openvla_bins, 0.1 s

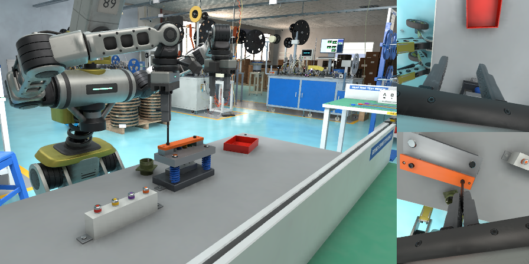R -86 -41 804, -2 97 24, -17 23 -96, 5. L 75 -139 1090, -2 97 23, 76 17 -63, 50. Base. Camera 1143, 2 -97 -24

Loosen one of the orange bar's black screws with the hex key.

128 126 127 129 105 122 0 128 128 128 128 128 128 115 128 128 128
